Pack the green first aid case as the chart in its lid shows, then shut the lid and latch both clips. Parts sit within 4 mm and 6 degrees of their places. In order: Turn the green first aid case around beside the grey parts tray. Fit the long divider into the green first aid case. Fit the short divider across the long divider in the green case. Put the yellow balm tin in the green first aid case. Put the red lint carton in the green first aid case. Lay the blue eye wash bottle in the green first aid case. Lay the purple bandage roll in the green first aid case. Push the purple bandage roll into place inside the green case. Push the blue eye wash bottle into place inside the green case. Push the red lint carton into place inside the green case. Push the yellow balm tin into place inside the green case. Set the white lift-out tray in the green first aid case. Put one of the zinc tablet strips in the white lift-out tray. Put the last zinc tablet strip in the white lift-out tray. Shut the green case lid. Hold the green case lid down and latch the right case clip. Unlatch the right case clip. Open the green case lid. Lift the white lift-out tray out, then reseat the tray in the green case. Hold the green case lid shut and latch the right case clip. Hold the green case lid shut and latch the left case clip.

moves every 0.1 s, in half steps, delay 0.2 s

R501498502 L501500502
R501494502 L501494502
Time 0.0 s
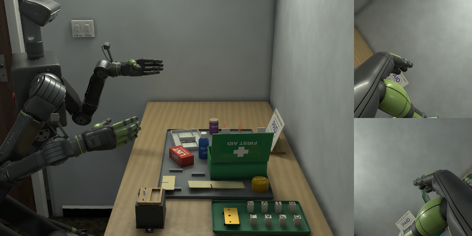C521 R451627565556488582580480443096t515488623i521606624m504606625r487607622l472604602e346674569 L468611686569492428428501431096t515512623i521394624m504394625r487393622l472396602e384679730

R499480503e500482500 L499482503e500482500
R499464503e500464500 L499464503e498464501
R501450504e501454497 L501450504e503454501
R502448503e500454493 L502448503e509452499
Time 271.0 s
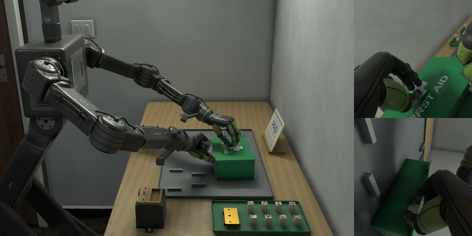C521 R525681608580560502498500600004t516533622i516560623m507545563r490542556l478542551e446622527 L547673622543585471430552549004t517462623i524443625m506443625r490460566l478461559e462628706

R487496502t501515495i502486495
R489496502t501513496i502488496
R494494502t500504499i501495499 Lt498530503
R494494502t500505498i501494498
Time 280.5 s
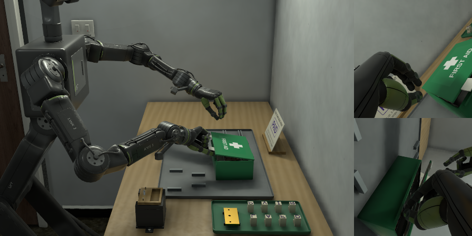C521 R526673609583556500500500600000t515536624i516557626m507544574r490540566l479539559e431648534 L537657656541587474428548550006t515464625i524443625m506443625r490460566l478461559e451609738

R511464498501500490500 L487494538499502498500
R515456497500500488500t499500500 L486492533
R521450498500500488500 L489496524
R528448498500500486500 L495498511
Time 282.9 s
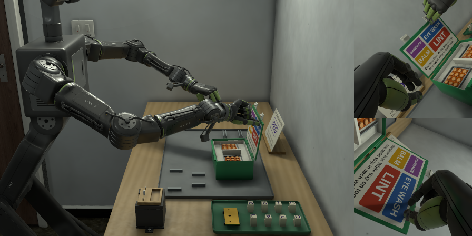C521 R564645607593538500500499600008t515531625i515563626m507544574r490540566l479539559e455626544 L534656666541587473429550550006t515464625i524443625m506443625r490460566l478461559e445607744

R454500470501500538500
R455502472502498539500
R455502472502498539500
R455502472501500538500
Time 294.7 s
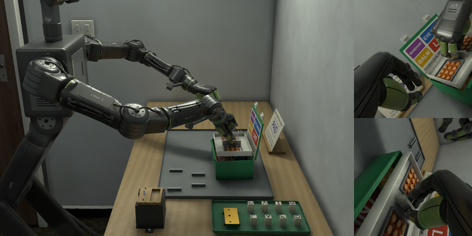C521 R547670624553585498501501600004t515538624i523556625m506557624r490543556l478542551e461624558 L533655665541587473429550550006t515464625i524443625m506443625r490460566l478461559e445607744

hold
R496496498
hold
R495496496
R493492493503500501500
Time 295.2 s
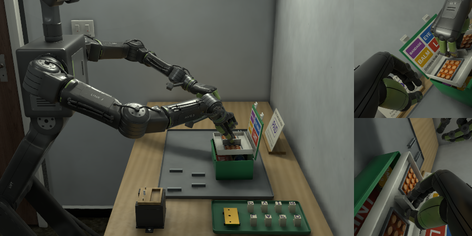C521 R547669624553585498501501600004t515538624i524556626m506557624r490543556l478542551e461623558 L533655665541587473429550550006t515464625i524443625m506443625r490460566l478461559e445607744

R487490487
R480486480506500501500
R471482471507500503500
R464484457507500503500
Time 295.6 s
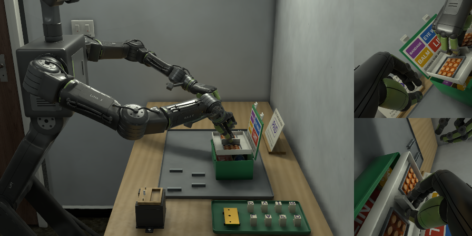C521 R544668622552585500501499600004t515538624i524556626m506557624r490543556l478542551e459624554 L533656665541587473429550550006t515464625i524443625m506443625r490460566l478461559e445607744

R457488442
R453492428503500501500
R450494420e457500423
R448496417e453496425
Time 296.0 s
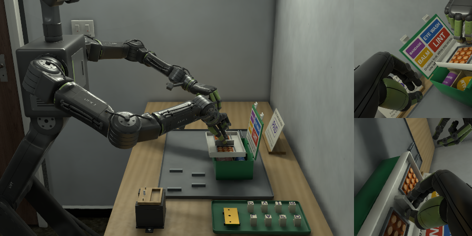C521 R536665610551586503501496600004t515538624i524556626m506557624r490543556l478542551e453626540 L533655665541587472429550550006t515464625i524443625m506443625r490460566l478461559e445607744

R448498417e448496432
R450496418e446494437
R448498417
R448498417
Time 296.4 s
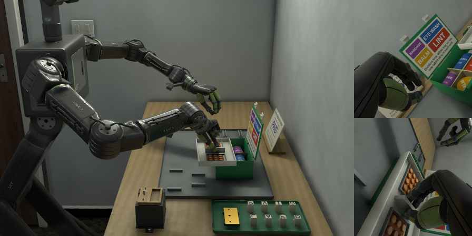C521 R526665592551586504501495600004t515538624i524556626m506557624r490543556l478542551e441625524 L533655665541587473429550550006t515464625i524443625m506443625r490460566l478461559e445607744

R450496420
R454496427
R462498439
R471498457
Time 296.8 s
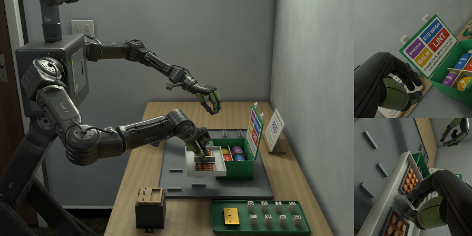C521 R516665575551586504501495600004t515538624i524556626m506557624r490543556l478542551e428622512 L533655665541587473429550550006t515464625i524443625m506443625r490460566l478461559e445607744

R482498473
R492498488
R496498498
L498498501
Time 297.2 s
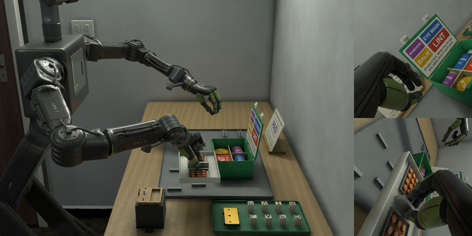C521 R512665568551586504501495600004t515538624i524556626m506557624r490543556l478542551e422621508 L533655665541587473429550550006t515464625i524443625m506443625r490460566l478461559e445607744

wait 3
R499496503
hold
hold
R497498502
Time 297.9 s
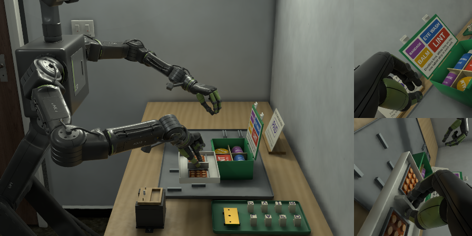C521 R512665568551586504501495600004t515538624i524556626m506557624r490543556l478542551e423621508 L533655665541587473429550550006t515464625i524443625m506443625r490460566l478461559e445607744

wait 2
L500502493501494502500
L502506484504488507500
L503512469509480513500
Ri498493497m500494497 L509514458514472517500
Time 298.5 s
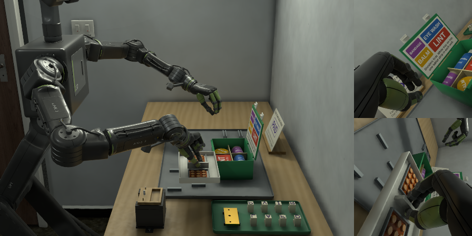C521 R512666569551586504501495600004t515538624i524556626m506557624r490543556l478542551e423621508 L534656664541588474427548549006t515464625i524443625m506443625r490460566l478461559e446608742

L510518450516466521500
L512520446517462522500e565500414
L512522446518460524500
L514522448520460523500
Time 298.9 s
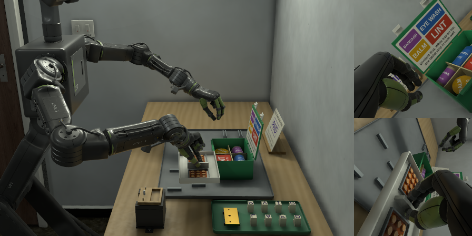C521 R512666568551586504501495600004t515538624i523556625m506557624r490543556l478542551e423621508 L536660656532594491412533535006t515464625i524443625m506443625r490460566l478461559e458610729

L512522449520462523500
L510520453519464521500
L507516464513472516500
L503510476509480511500
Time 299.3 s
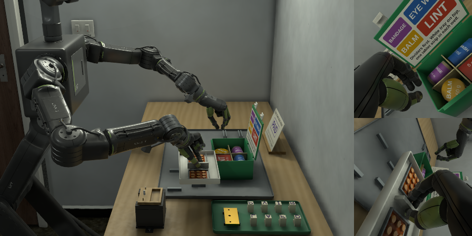C521 R512666568551586504501495600004t515538624i523556625m506557624r490543556l478542551e423621508 L539666645514598511401513511006t515464625i524443625m506443625r490460566l478461559e469610705

L502504492
L500498500501496502500
hold
hold
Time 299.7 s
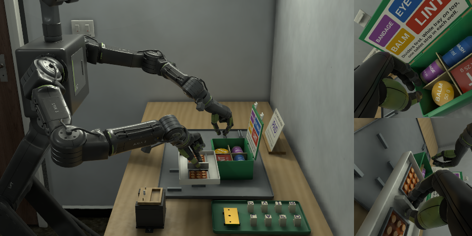C521 R512666568551586504501495600004t515538624i523556625m506557624r490543556l478542551e423621508 L540668640505598518400505499006t515464625i524443625m506443625r490460566l478461559e471610696

hold
hold
hold
hold
L498498504
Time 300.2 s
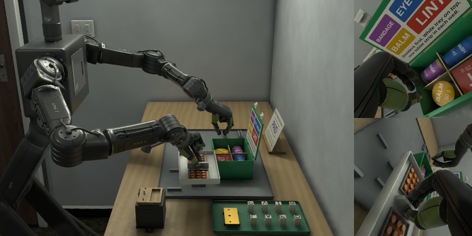C521 R512666568551586504501495600004t515538624i523556625m506557624r490543556l478542551e423621508 L540668640505598518400505499006t515464625i524443625m506443625r490460566l478461559e471610696

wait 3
Lt502499500i500497501
Lt522491497i502479503m501489504r500501503l500500501
Lt542474486i504446495m501463506r499497524l500500512
Lt547458471i504427479m499425492r495463552l495485536
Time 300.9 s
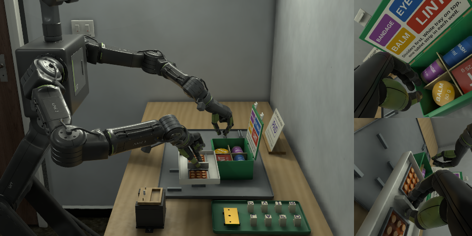C521 R512666568551586504501495600004t515538624i523556625m506557624r490543556l478542551e423621508 L540668641505598518400505499008t520462625i524438627m506441626r490460567l478461559e471610696

Lt528449459i501438472m497418475r493410538l484444541
Lt500453459i499466477r494403510l479421517
Lt491470473i498488489l485431491
Lt492487488i499497497r500481490l493469485
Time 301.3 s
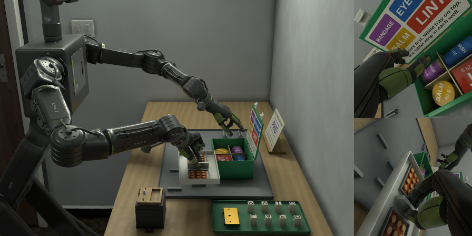C521 R512666568551586504501495600004t515538624i523556625m506557624r490543556l478542551e423621508 L540668641505598518400505499036t567410585i527363604m505355611r483384617l464414605e471610696

Lt497500502i501505505m500517512r500501501
Lt494511514i502516514m500570520r502537517l501515510
Lt487518518i502522516m501605487r505585499l511557511
Lt478519515i501524515m501588450r507593457l519579481
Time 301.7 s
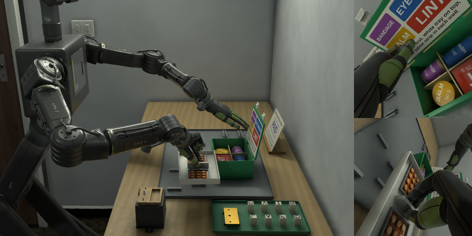C521 R512666568551586504501495600004t515538624i523556625m506557624r490543556l478542551e423621508 L540668641505598518400505499016t557400579i527365606m504372620r484371611l458385592e471610696

Lt479514508m501544440r505562439l516563456
Lt488509504r502517452l511526454
Lt496503499i500503501
Lt500503501m500500496r500499495l501499493
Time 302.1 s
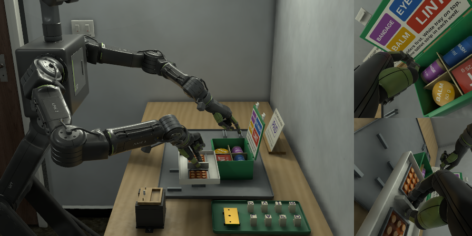C521 R512666568551586504501495600004t515538624i523556625m506557624r490543556l478542551e423621508 L540668641505598518400505499000t533419594i528389621m505460567r490463563l477464562e471610696

L499504503t500502500
L499514503500502500500m500500499l500500499
L501530504
L502544506499502503500
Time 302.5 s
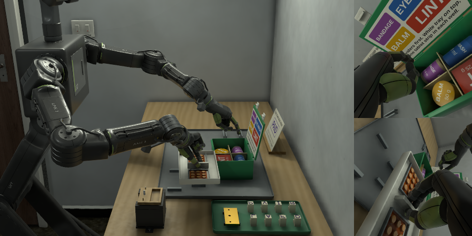C521 R512666568551586504501495600004t515538624i523556625m506557624r490543556l478542551e423621508 L540670641505598518400505499000t533422594i528390621m505460564r490462559l478463555e471611696

L500552507e496518491
Ri499494498m500495498 L500550507500502500500
L502540506500502500500
R498496501 L501526504
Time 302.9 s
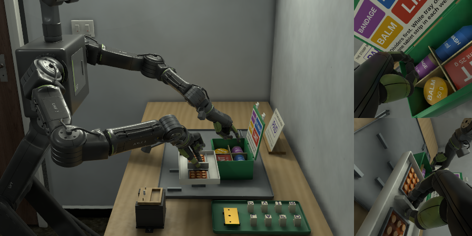C521 R512666568551586504501495600004t515538624i523556625m507557624r490543556l478542551e423621508 L540681642504598518400504501000t533422595i528390621m505460564r490462559l478463555e470615695

L499512503
L497504502
hold
hold
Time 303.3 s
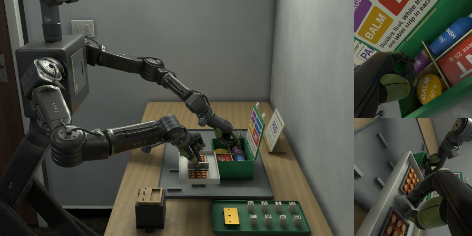C521 R512666568551586504501495600004t515538624i523556625m507557624r490543556l478542551e423621508 L541685642504598518400503501000t533422595i528390621m505460564r490462559l478463555e469618694

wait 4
L497498502
hold
L497500502
hold
L497498502
Li500501501
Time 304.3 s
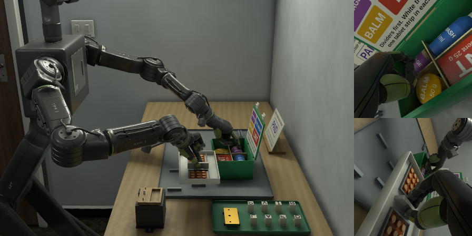C521 R512666568551586504501495600004t515538624i523556625m507557624r490543556l478542551e423621508 L540685642504598518400504501000t533422595i528389621m505460564r490462559l478463555e469618694

L497498502
hold
hold
L497498502i501501500
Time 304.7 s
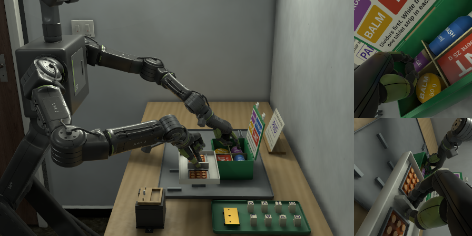C521 R512666568551586504501495600004t515538624i523556625m507557624r490543556l478542551e423621508 L540685642504598518400504501000t533422595i528390621m505460564r490462559l478463555e469618694

hold
L497496502i501501500
L497494502
L498490501
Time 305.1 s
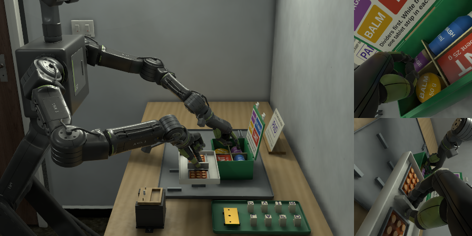C521 R512666568551586504501495600004t515538624i523556625m507557624r490543556l478542551e423621508 L540685642504598518400504501000t533422595i529390621m505460564r490462559l478463555e469618694

L498486501500502500500
L497476499500510500500i499500500
L499468498502518499500
L501472494502536496500
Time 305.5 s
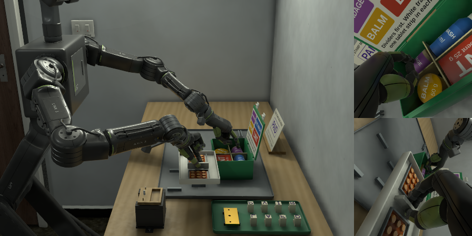C521 R512666568551586504501495600004t515538624i523556625m507557624r490543556l478542551e423621508 L540682642504598518400504504000t533422595i529391621m505460564r490462559l478463555e469616696

L501482490504552495500
L501492490507562496500e499486527
L500496488506568494500e499484527
L501496487506572494500e498484523
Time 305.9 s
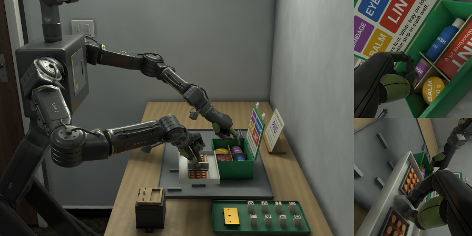C521 R512666568551586504501495600004t515538624i523556625m507557624r490543556l478542551e423621508 L541678639513597519408505538000t533422595i529391621m505460564r490462559l478463555e469613702

L500498488506570494500e500484514
L501498490506562494500e504484502
L500496493506556494500e507480496
L500498493504554495500
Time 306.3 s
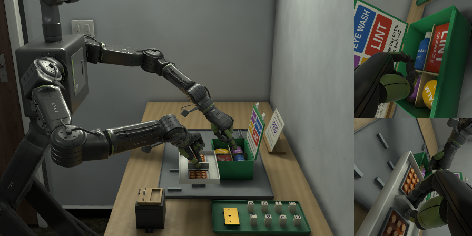C521 R512666568551586504501495600004t515538624i523556625m507557624r490543556l478542551e423621508 L542678636526596513438506578000t533422595i529391621m505460564r490462559l478463555e469609705

L500500493504552495500
L498508494505548497500
L499516496503538498500
L498522497502526499500
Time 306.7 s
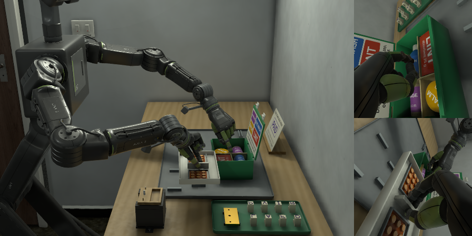C521 R512666568551586504501495600004t515538624i523556625m507557624r490543556l478542551e423621508 L543679634532594506472504596000t533422595i529391621m505460564r490462559l478463555e469611703

L496518498
L496510501501504497500
hold
hold
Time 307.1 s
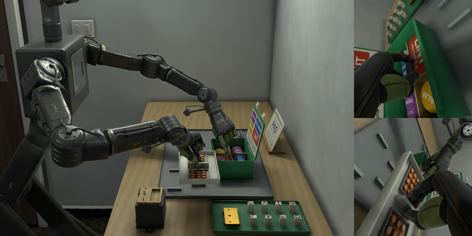C521 R512666568551586504501495600004t515538624i523556625m507557624r490543556l478542551e423621508 L543683633534594503483503599000t533422595i529391621m505460564r490462559l478463555e468616701

hold
hold
L497500502
hold
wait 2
